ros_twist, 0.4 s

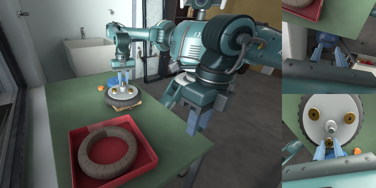R 420 -135 88, 0 0 -100, 94 -35 0, 23. L 508 319 173, -1 1 -100, -99 10 1, 36. Base. Camera 781 415 412, -57 -64 -52, -76 65 3

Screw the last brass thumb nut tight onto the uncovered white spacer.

right_twist: {linear: {x: 0.001, y: 0.000, z: 0.000}, angular: {x: -0.01, y: -0.02, z: -2.08}}
right_gripper: {position: 0.000}
left_twist: {linear: {x: 0.000, y: 0.000, z: 0.000}, angular: {x: 0.00, y: 0.00, z: 0.00}}
left_gripper: {position: 0.036}
cmd_vel: {linear: {x: 0.000, y: 0.000}, angular: {z: 0.000}}
